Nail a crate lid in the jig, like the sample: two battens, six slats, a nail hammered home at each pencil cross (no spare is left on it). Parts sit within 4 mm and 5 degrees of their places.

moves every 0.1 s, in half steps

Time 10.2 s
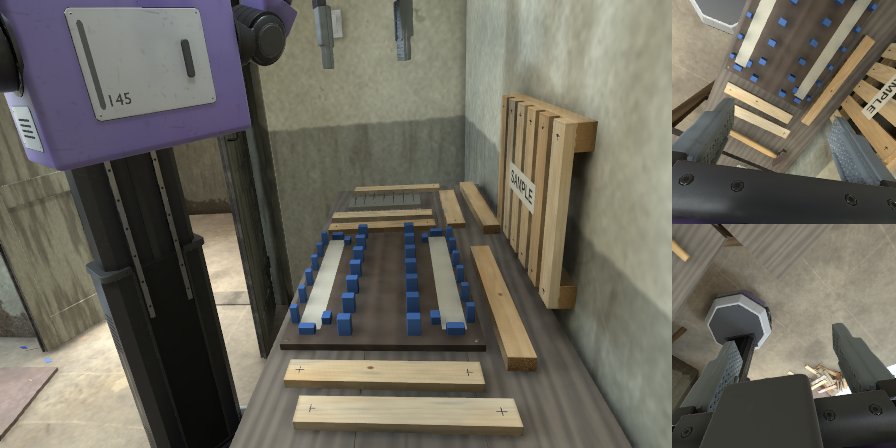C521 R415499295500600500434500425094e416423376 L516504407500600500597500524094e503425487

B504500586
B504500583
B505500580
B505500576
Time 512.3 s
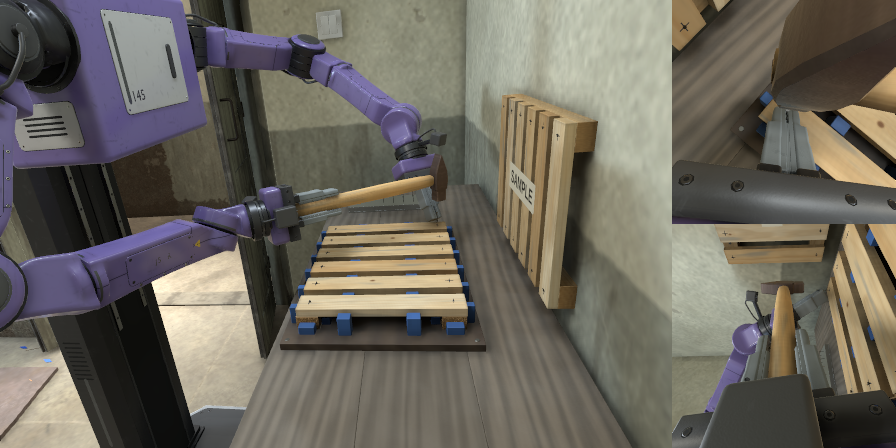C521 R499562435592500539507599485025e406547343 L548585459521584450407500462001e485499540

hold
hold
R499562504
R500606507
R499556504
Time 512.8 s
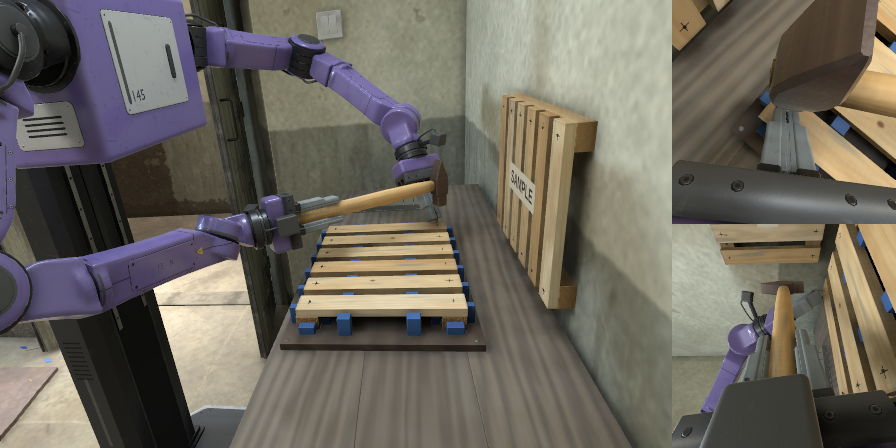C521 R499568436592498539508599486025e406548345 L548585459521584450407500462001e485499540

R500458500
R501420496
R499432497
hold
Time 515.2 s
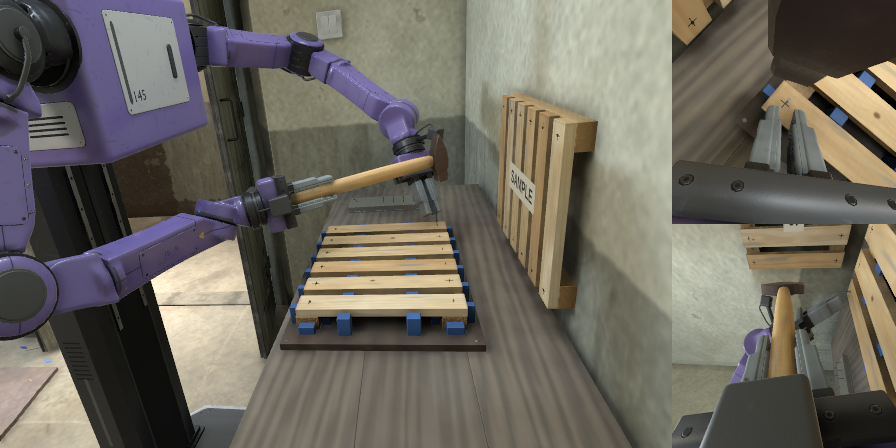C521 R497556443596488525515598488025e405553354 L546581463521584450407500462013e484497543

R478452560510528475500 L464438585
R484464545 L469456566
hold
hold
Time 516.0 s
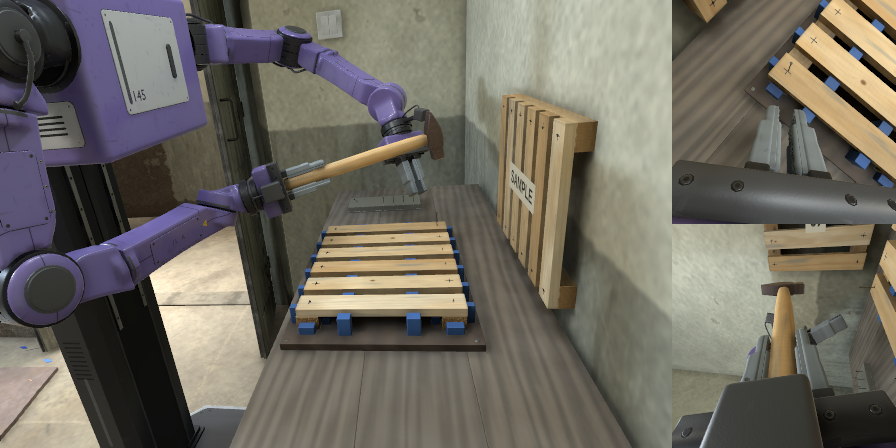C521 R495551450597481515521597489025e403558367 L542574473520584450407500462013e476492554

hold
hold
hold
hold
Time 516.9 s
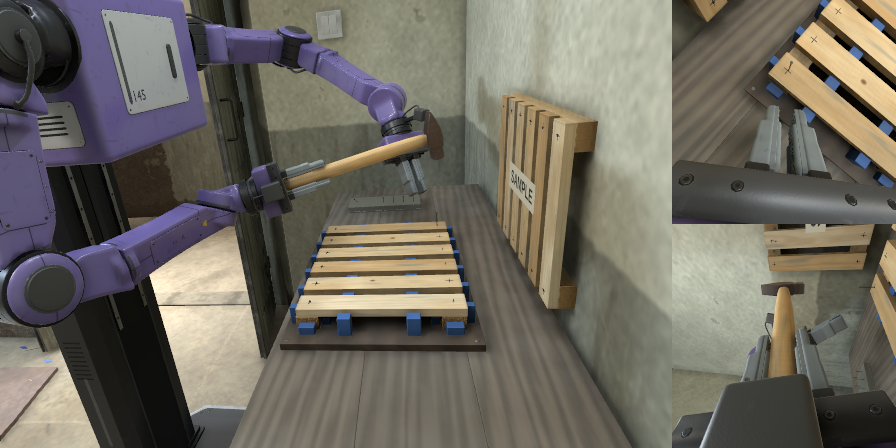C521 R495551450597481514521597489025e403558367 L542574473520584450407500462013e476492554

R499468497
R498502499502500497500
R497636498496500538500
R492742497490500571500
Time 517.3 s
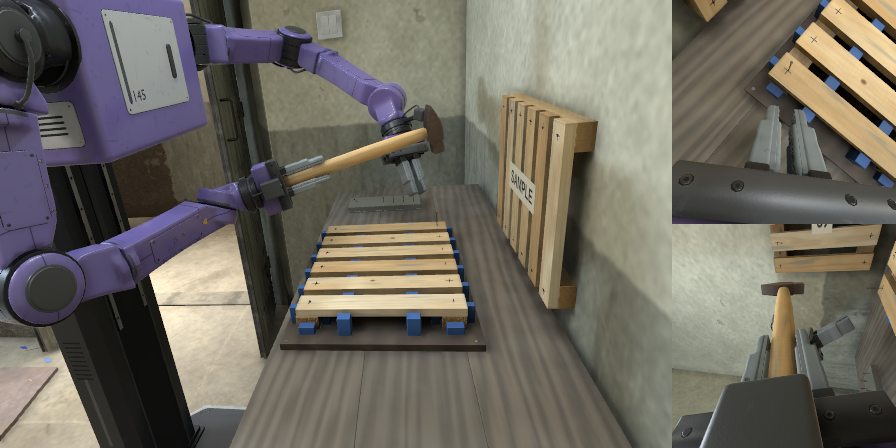C521 R495552450597482514520598490025e403558368 L542574473520584450407500462013e476492554

R494634498494500537500
R497438501504500476500
R500358500504500459500
R503374499505502467500
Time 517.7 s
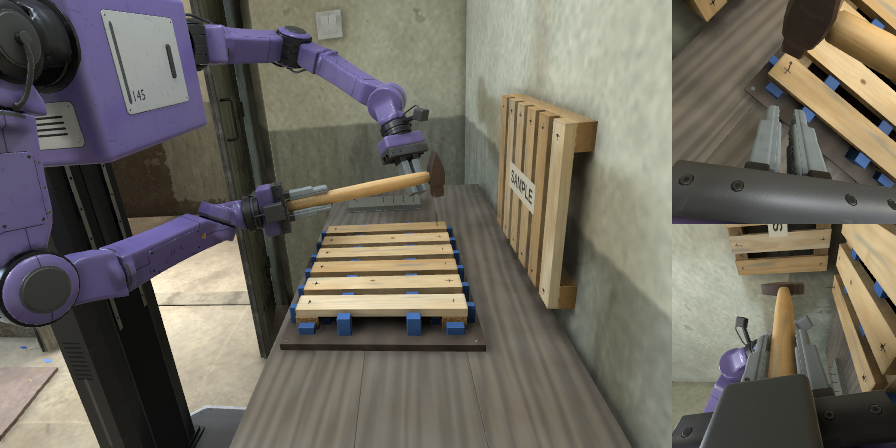C521 R495560450598488514513599489025e402558368 L542574473520584450407500462013e476492554

hold
hold
R497490501500500493500
R500494500501500491500
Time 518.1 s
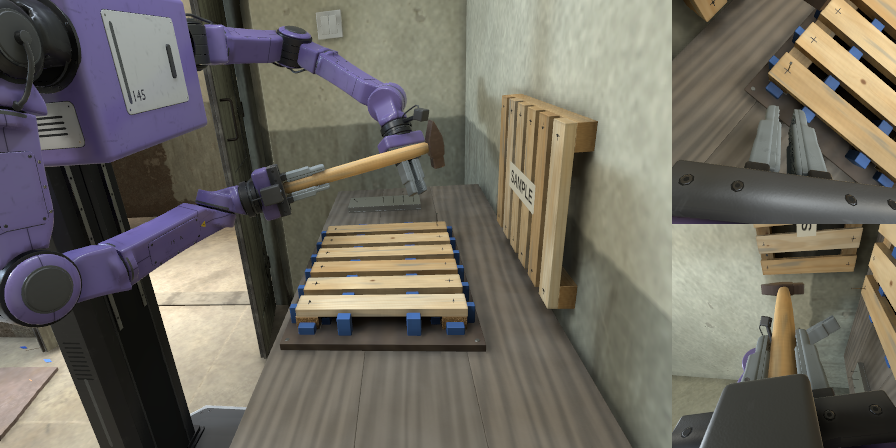C521 R495553450598484513517598490025e402558368 L542574473520584450407500462013e476492554

hold
R500496500
hold
R487484498501500491500 L491502523500496500500
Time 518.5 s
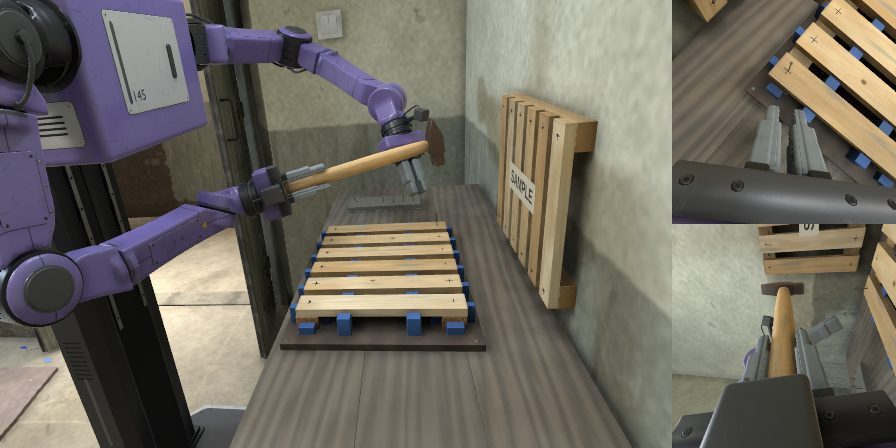C521 R495553450598483513519598490025e402558368 L542574473520584450407500462013e476492554

R468466493504500483500 L478506565498490499500
R461458490504500481500 L464512606498484499500
R467464492 L454512631497482498500
R501558503497500515500 L450514640497480498500
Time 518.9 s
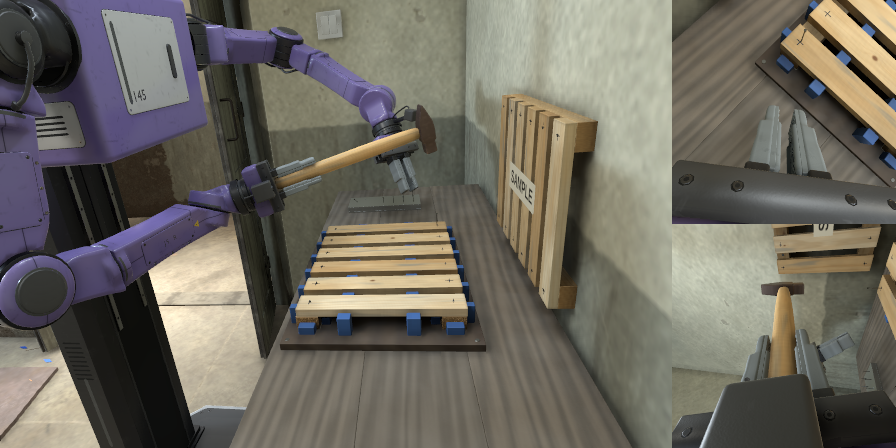C521 R490549449596477513525597491025e401557366 L538576485524584451410500456013e468492562

R545712509492500565500 L450516640497480498500
R544698506494500559500 L453516640496480499500
R499500497501500496500 L455516641496480499500
R460334492508500442500 L456530632496480499500
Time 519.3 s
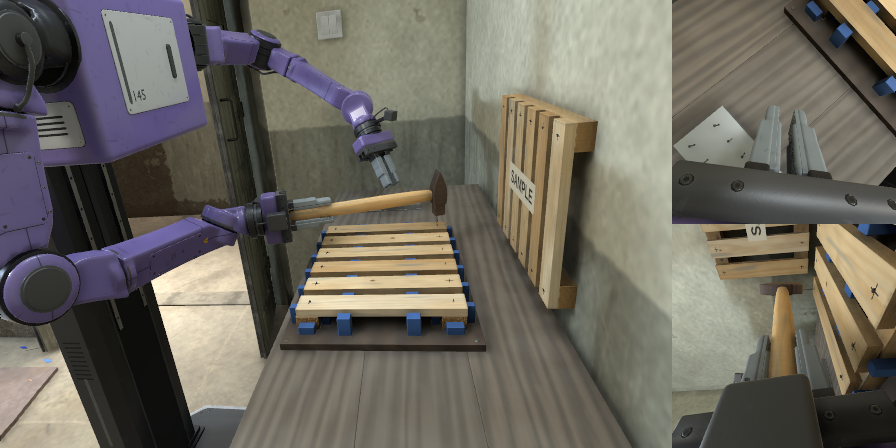C521 R495570450599498513504599488025e400558370 L531578508530582452416500446013e451492572

R454322493507500447500 L458552614497482498500
R488470497503500485500 L467558584
R540678505494500554500e504508529 L482546551
R544688506492500558500 L496526524500496500500
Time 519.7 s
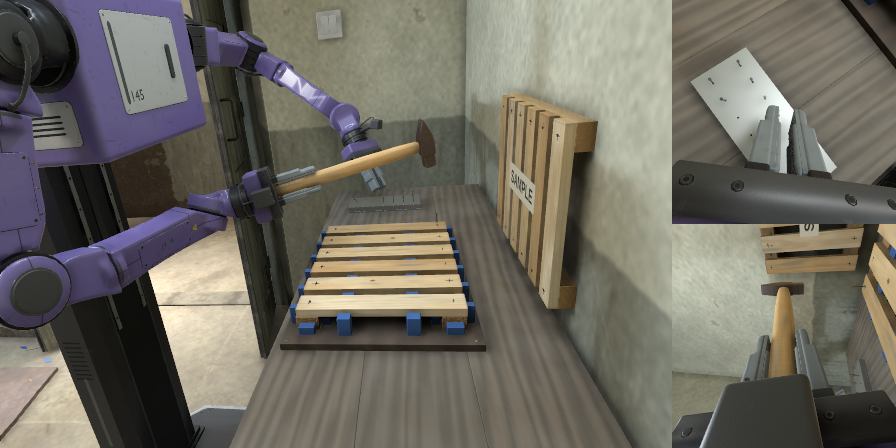C521 R492559449598488513514599490025e400558367 L525586523535581453420500440013e443492575

R501498498501500496500 L502510508
R460334492509500444500
R452322492508500450500
R488470497503500488500
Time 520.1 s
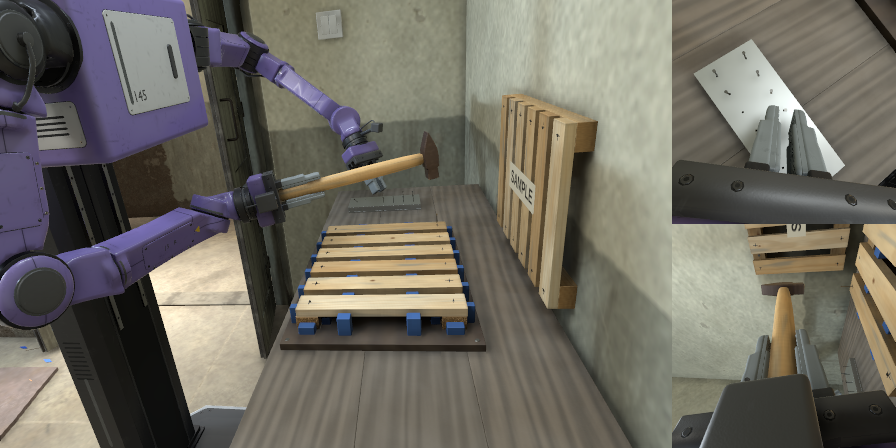C521 R491553449598482513519598491025e400558366 L525587524535581454421500439013e443492575

R542686507492500558500
R546694507491500559500
R500496500501500496500
R458332493508500442500
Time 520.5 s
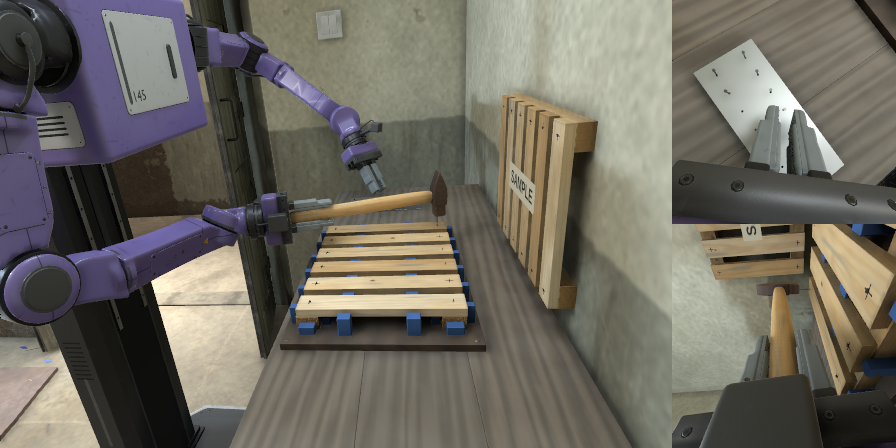C521 R495571450599499513502599488025e400558370 L525587524535581454421500439013e443492575

R452322489508500445500
R491468496502500489500
R542684507492500558500
R543694508493500560500
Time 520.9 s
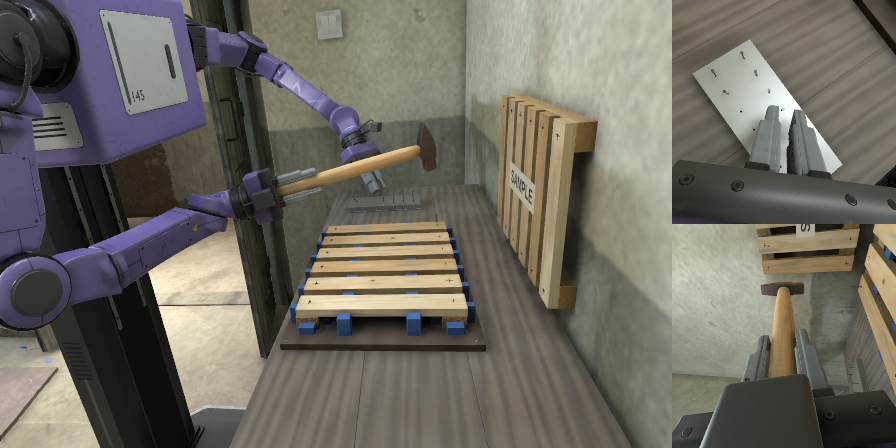C521 R492560449599489513512599490025e400558368 L525587524535581454421500439013e443492575

R494498498501500496500
R448336491509500444500
R445324489507500447500
R491466496502500489500
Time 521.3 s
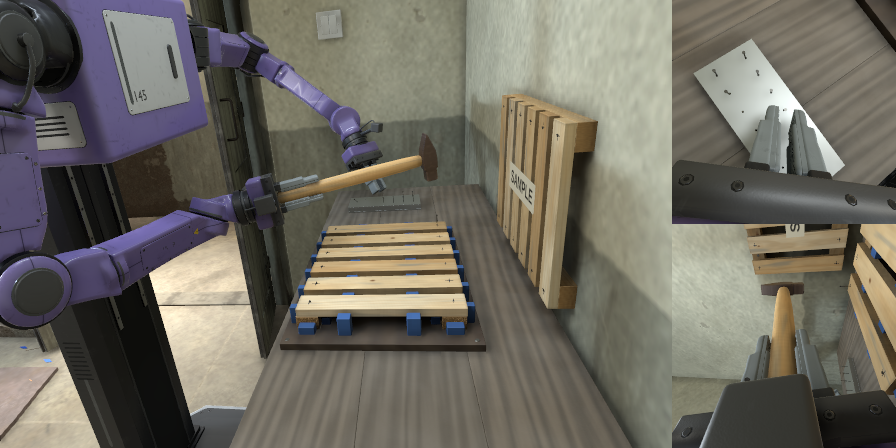C521 R490555449598483513519598491025e399558366 L525587524535581454421500439013e443492575

R553680507493500556500
R556690509492500558500
R500496500501500496500
R448336491508500445500
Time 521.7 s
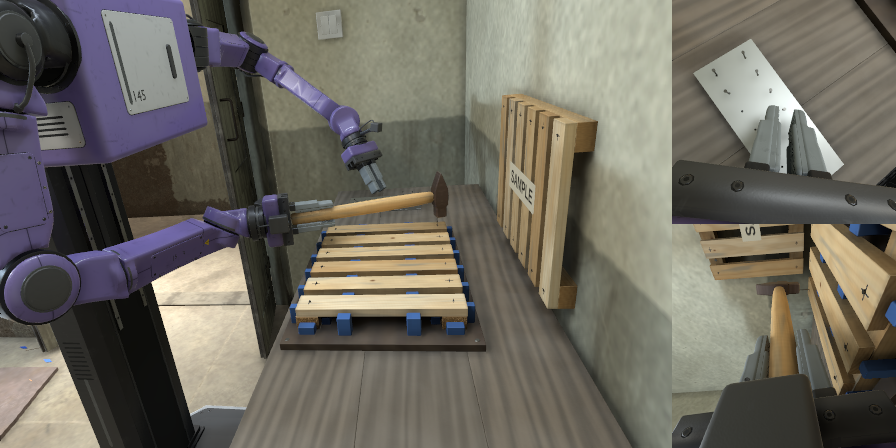C521 R496571450599499513503599488025e400558370 L525587524535581454421500439013e443492575

R440324488507500447500
R486466495502500489500
R552678506493500556500e514508533
R556688509492500558500
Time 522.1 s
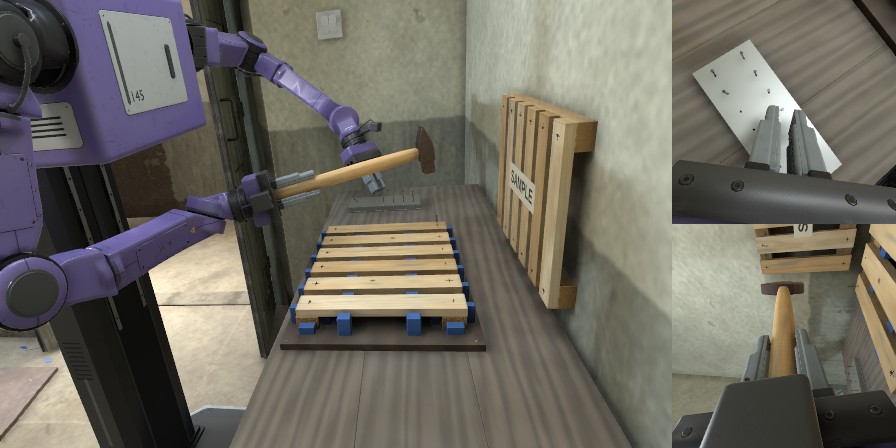C521 R491561449599490513512599490025e399558368 L525586524535581454421500439013e443492575

R500494500501500496500
R448336491507500444500
R440324488507500447500
R486466495502500489500
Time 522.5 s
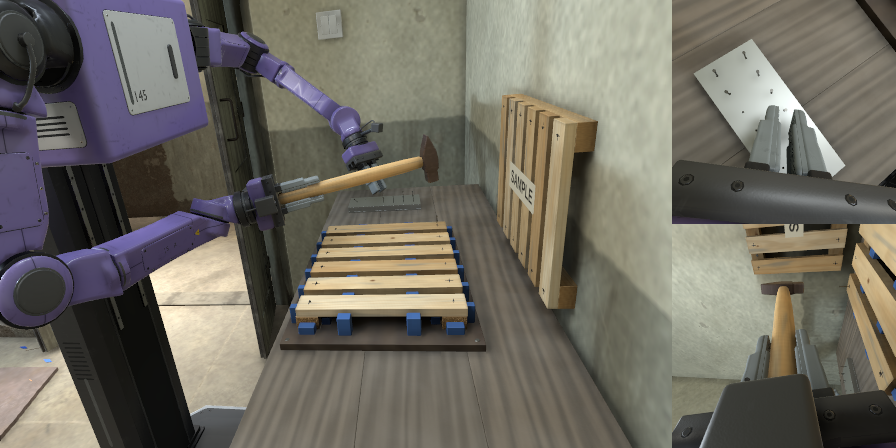C521 R490555449598483513519598490025e399558366 L525587524535581454421500439013e443492575

R550680508493500556500
R556692509
R504506501501500498500
R452348492508500450500
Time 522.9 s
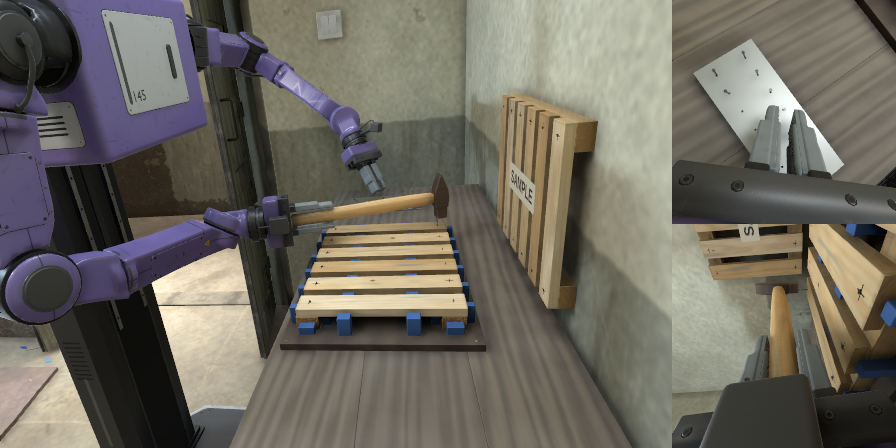C521 R496572450599499513502599488026e400559370 L525587524535581454421500439013e443492575

R445334489507500451500
R465390491505500467500
hold
R497482501
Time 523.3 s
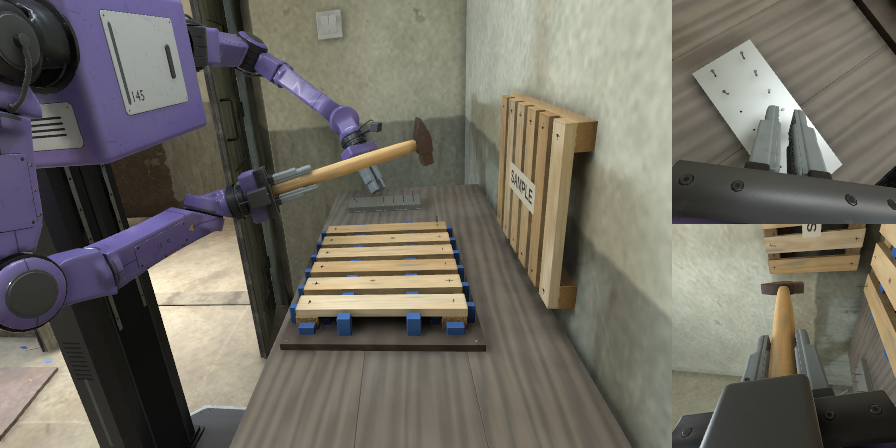C521 R489552448597481513521597491025e399558366 L525587524535581454421500439013e443492575

hold
R498494499501500491500
hold
hold
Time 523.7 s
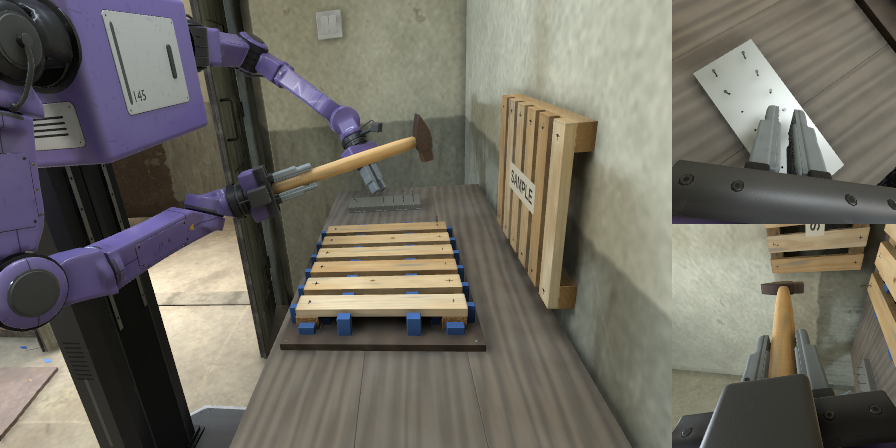C521 R489552448597479513522597491025e399557366 L525587524535581454421500439013e443492575

hold
R499488502500500493500
R503506502499500497500
R540632508494500537500
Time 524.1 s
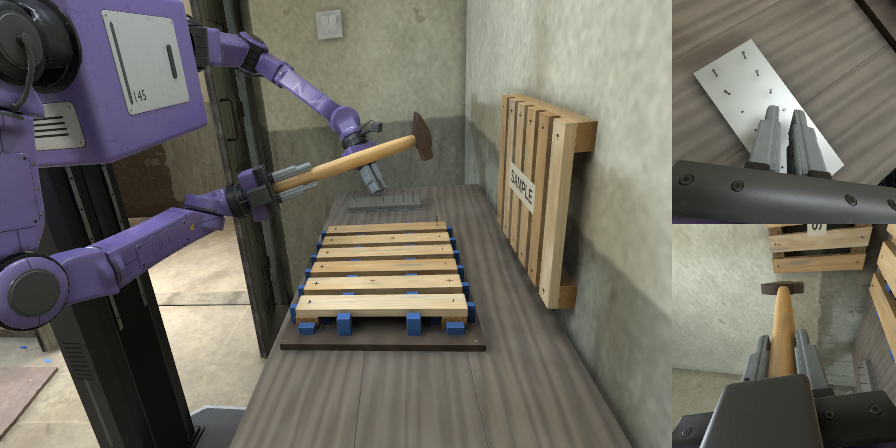C521 R489552449597479513522597491025e399558366 L525587524535581454421500439013e443492575

R567736512490500571500
R533612505496500531500
R469400496505500465500
R439320490508498442500
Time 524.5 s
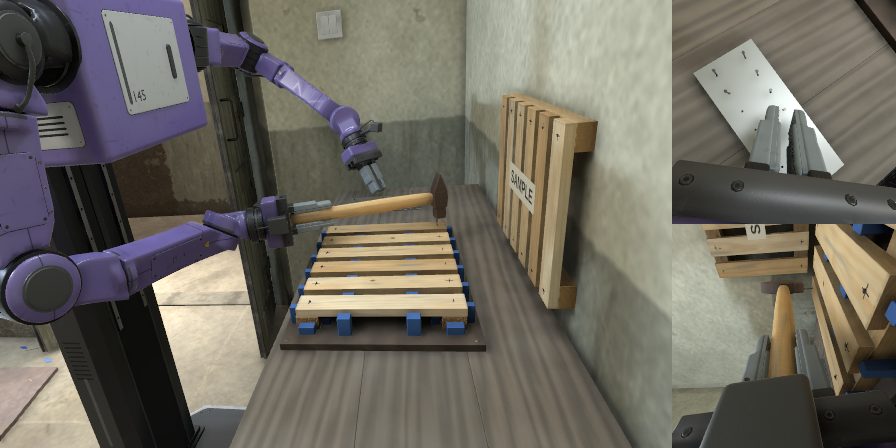C521 R494570450599496513505599488025e400558370 L525587524535581454421500439013e443492575

R458366491508500457500
R519578501499500519500
R564722510492500569500
R534610506496500534500
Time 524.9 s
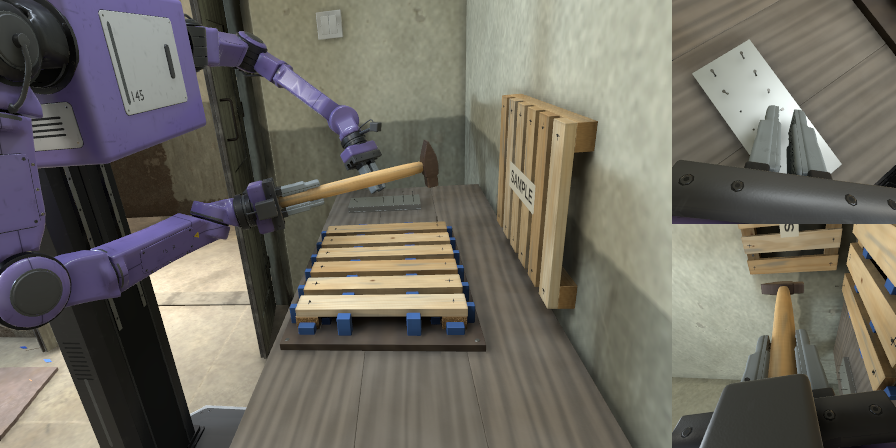C521 R493567449599495514507599489025e399558369 L525587524535581454421500439013e443492575

R471398497506500463500
R438318492507498444500
R458368491507500461500
R517578500498500525500
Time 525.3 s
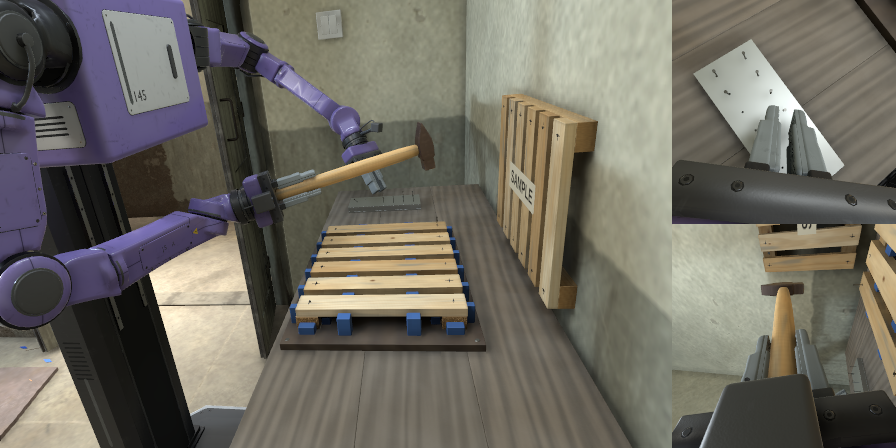C521 R489554449597479513522597491025e399558367 L525587524535581454421500439013e443492575

R564722510492500569500
R534610506495500533500
R472400495505500465500
R437318489507500444500
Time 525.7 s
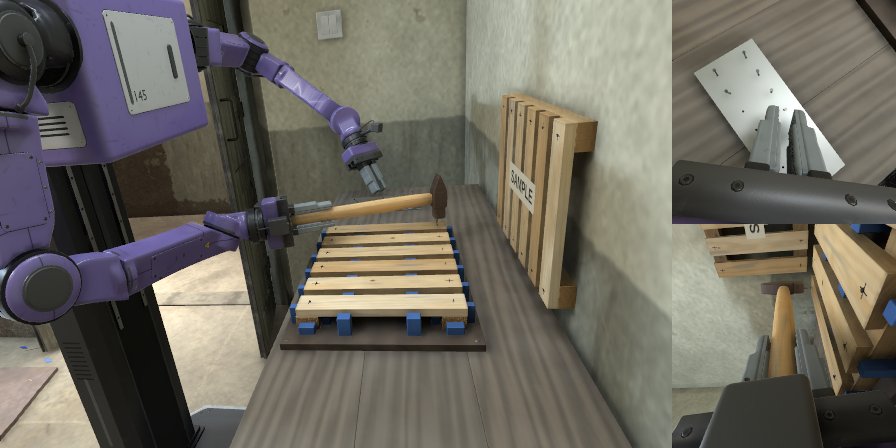C521 R494570450599495514507599489026e399558370 L525587525535581454421500439013e443492575

R456368490507500461500
R518578502498500525500
R565722511490500571500e512510547
R536608508495500535500e503504521
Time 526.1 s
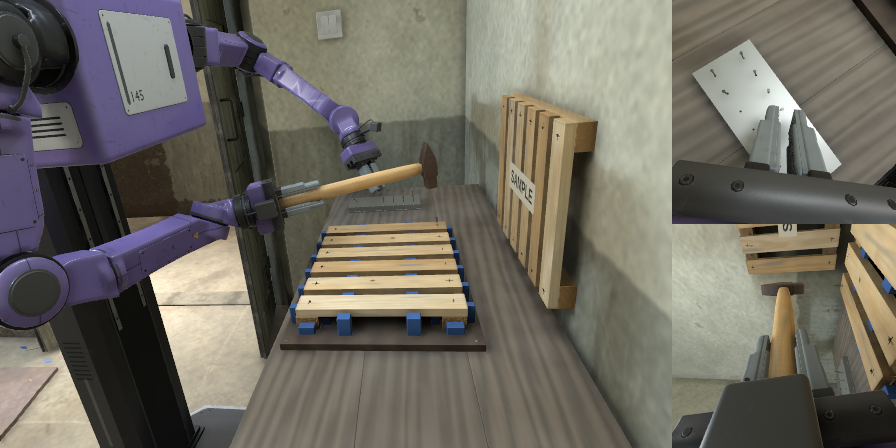C521 R493567450599495514506599489025e399558370 L525587524535581454421500439013e443492575

R473396496504500469500e497494479
R438314492505500450500e487490459
R454350490507502461500e492494473
R499508497499500504500e497500501
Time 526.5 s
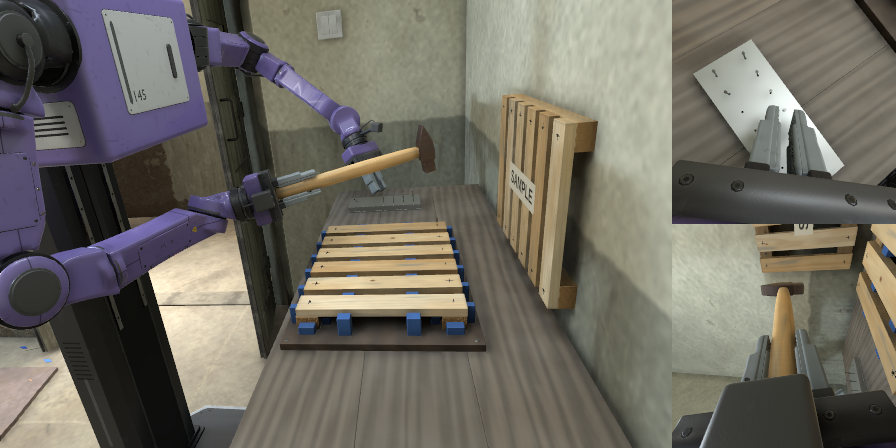C521 R489553449597482513520598490025e398558367 L525587524535581454421500439013e443492575

R548642504495500547500e504506527
R576730509489500573500e535510538
R539620503495502535500e559502499
R470402494504500462500e554490457
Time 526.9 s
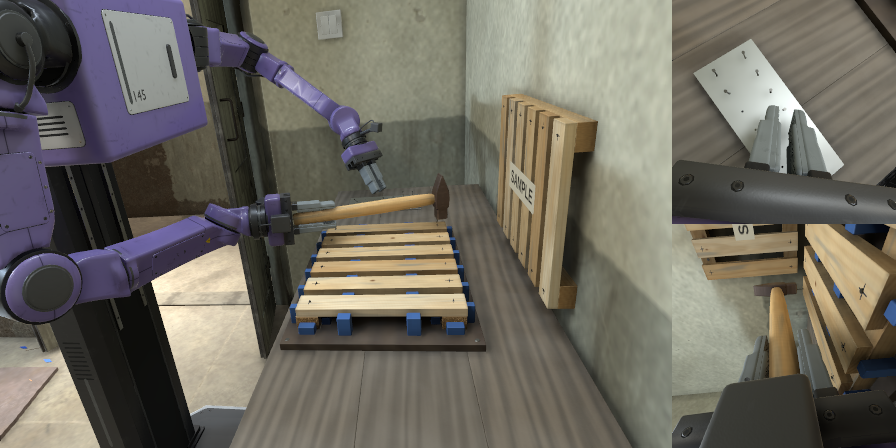C521 R497575450599504513497599488029e402559371 L525587524535581454421500439013e443492575

R429300490509500441500e523486441
R431312492508500445500e505488457
R482484498502500497500e500498493
R556692507492500562500e512508535
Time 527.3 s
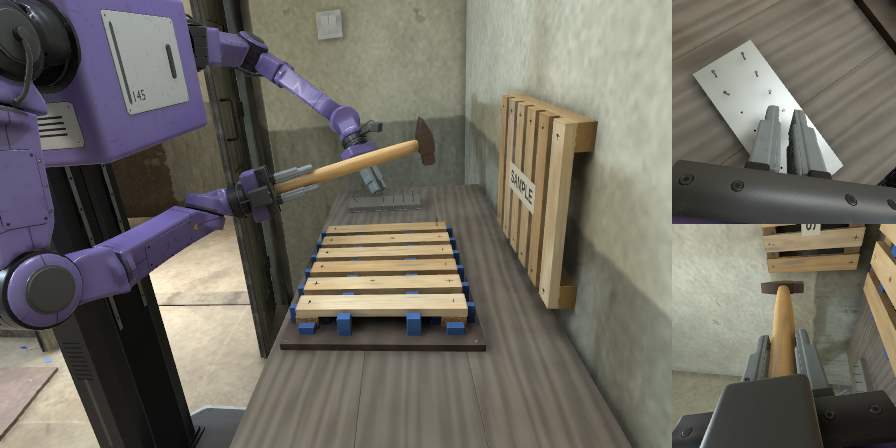C521 R489553449597482513519598490025e405557364 L525586524535581454421500439013e443492575

R559676506492500555500
R497474498501500488500
R442330492508500442500
R434324491510500446500
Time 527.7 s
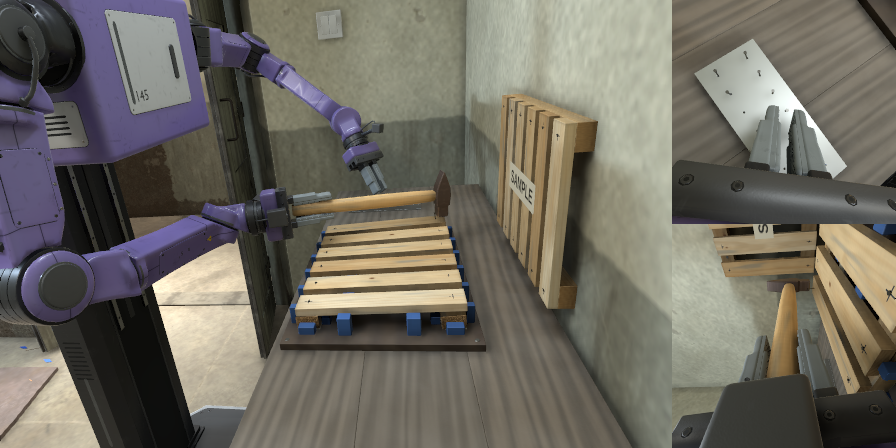C521 R494563450599493513509599488028e406557366 L526588524535581454421499439013e443492575

R481484496503500495500
R554694506493500560500
R558674508493500553500
R497474498501500488500
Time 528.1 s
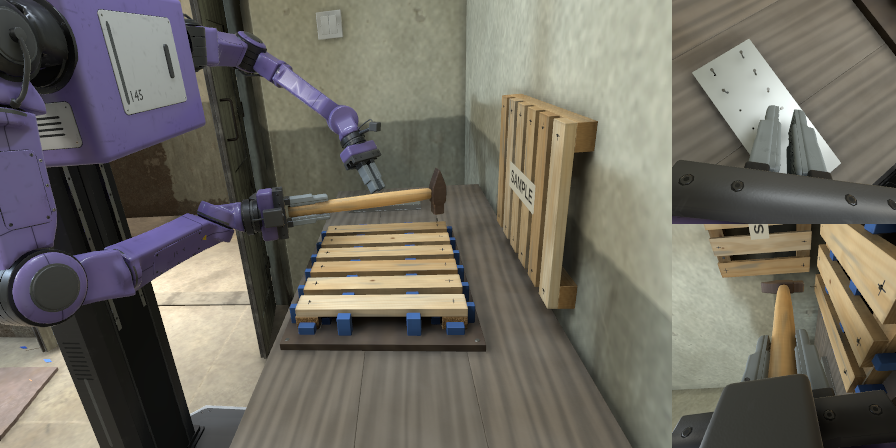C521 R496573450599504513498599487027e406558368 L525587524535581454421500439013e443492575

R442328492509498441500
R434318491509500441500
R482482495503500492500
R557692505492500558500
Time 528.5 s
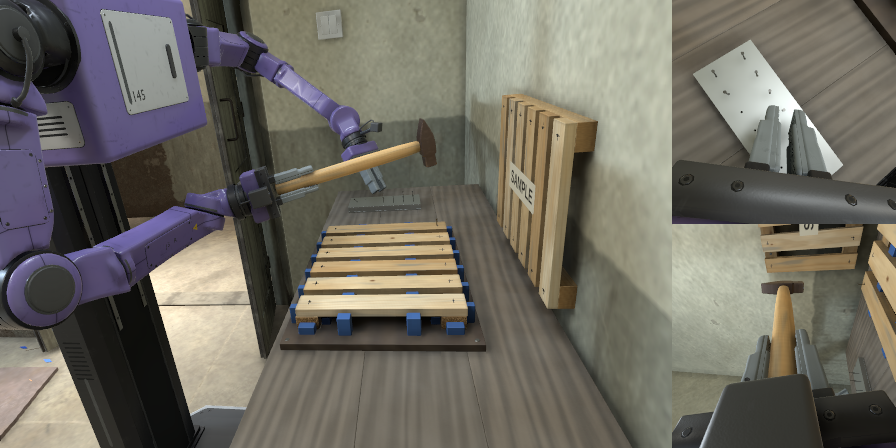C521 R489554449598483513519598491025e405557364 L525586524536581454421500439013e443492575

R559674506493500553500
R497474501501500488500
R441326491508500442500
R434316491509500441500
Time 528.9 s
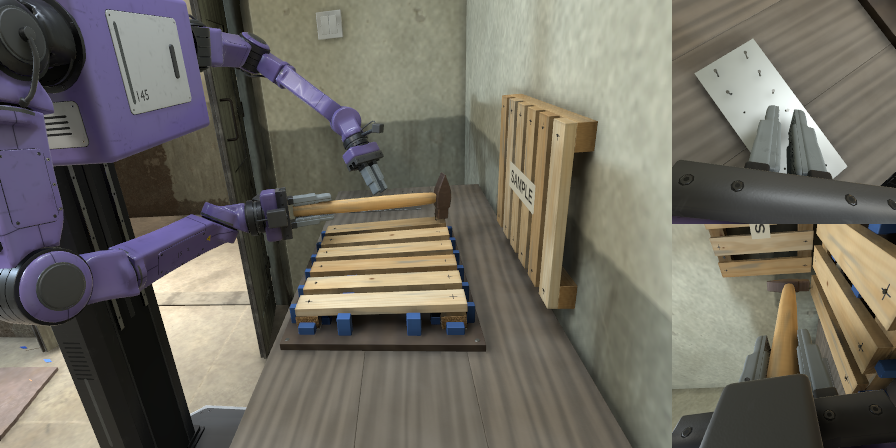C521 R494564450599494514508599488028e405557366 L526588525535581454421499439013e443492575

R451388491
hold
hold
hold
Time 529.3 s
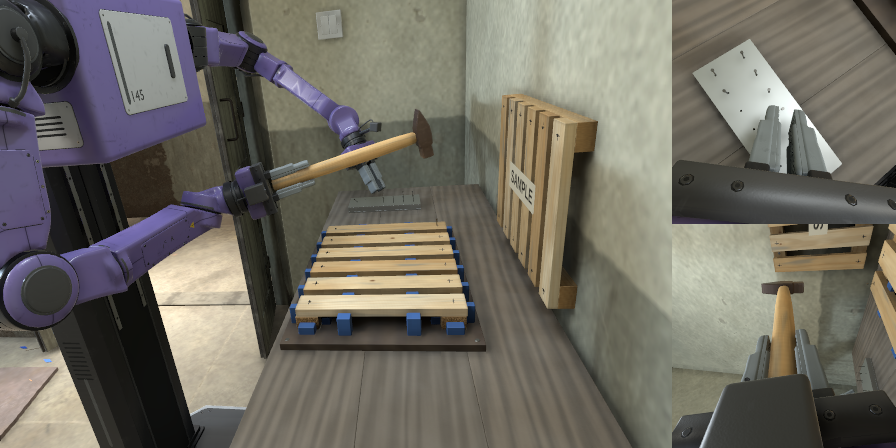C521 R488550449597479513522597491025e405557363 L525587524535581454421500439013e443492575

hold
hold
hold
R498496499
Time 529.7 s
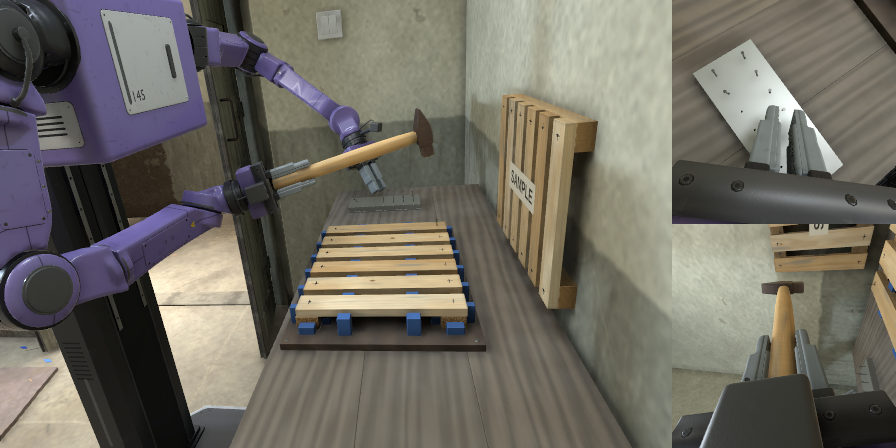C521 R488550449597479513522597491025e405557363 L525587524535581454421500439013e443492575

R497496498502500494500
R502520497500500500500
R539644503493500542500
R570742507490500575500
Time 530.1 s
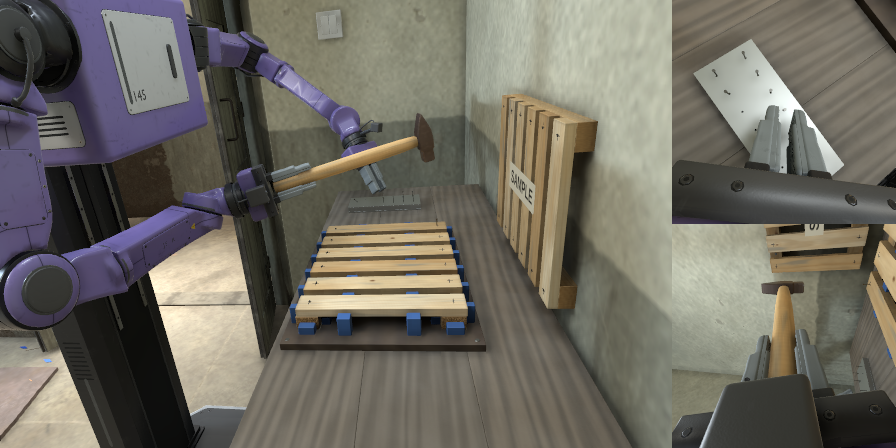C521 R489555449598484513518598490025e404557364 L525587524535581454421500439013e443492575

R532614503496500534500
R467402495506500463500
R435322489508500442500
R455368491508500457500
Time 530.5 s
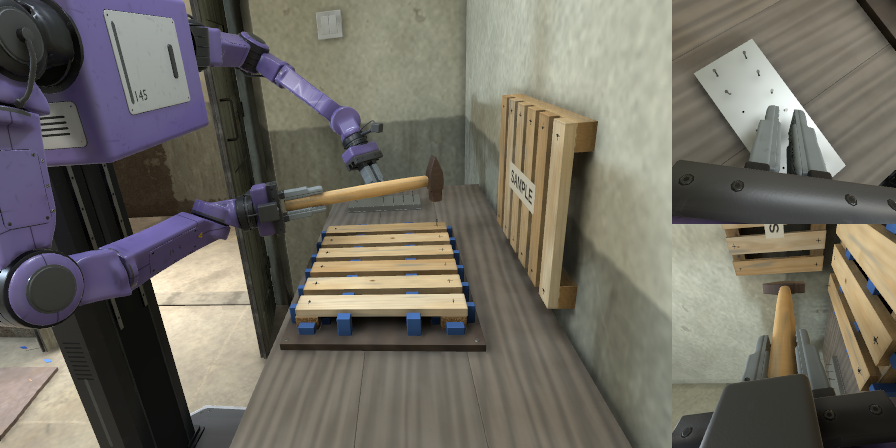C521 R491559449599489513512599489025e404557364 L525587524535581454421500439013e443492575

R519576501499500519500
R568720510492500569500
R537608506495500533500
R469398496506500463500
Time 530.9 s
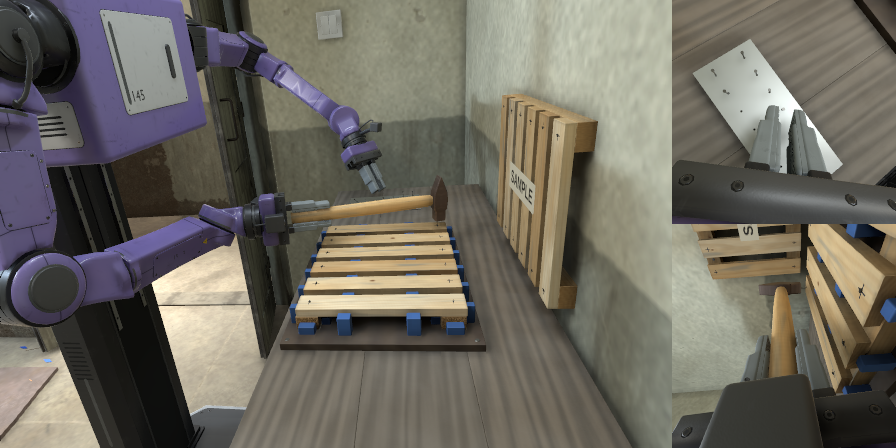C521 R495573449599502513500599488026e405558368 L525587524535581454421500439013e443492575

R435318489508500442500
R454368490507500461500
R519578501498500525500
R568720510492500569500
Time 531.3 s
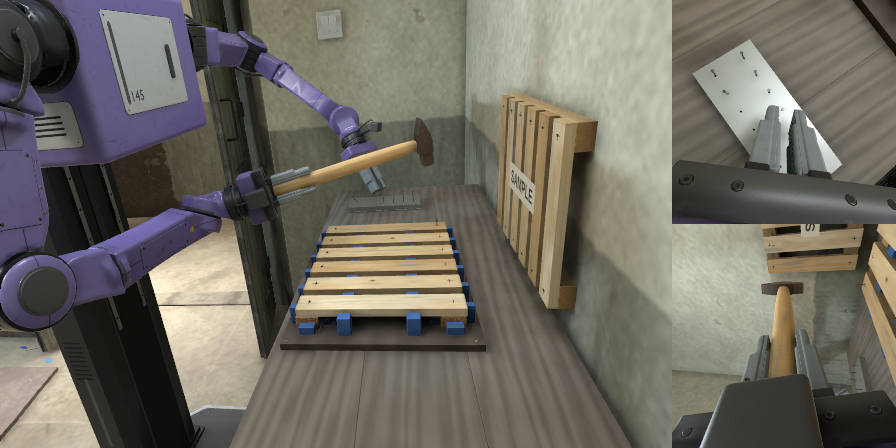C521 R488556448598484513517598491025e404557364 L525586524536581454421500439013e443492575

R539610507495500533500
R470400494505500465500
R435318489508500442500
R454368490507500461500
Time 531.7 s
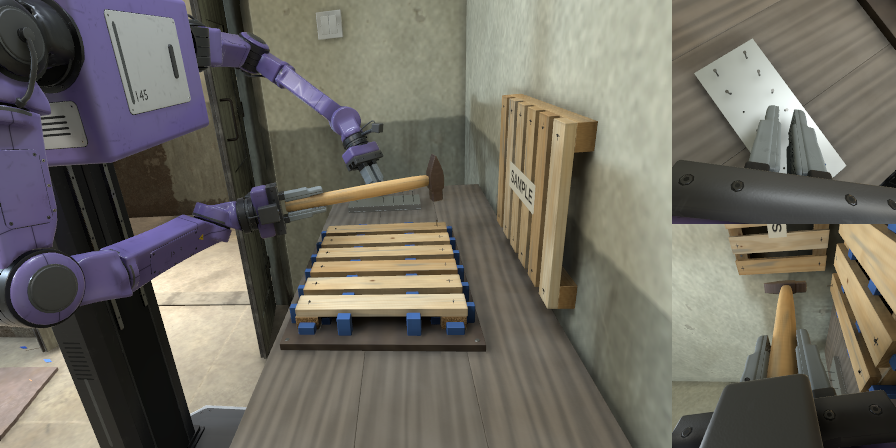C521 R491559449598487514514598490025e404557364 L525587524535581454421500439013e443492575

R521576502499500523500
R571720510492500569500
R539610507495502533500
R470398494505502465500
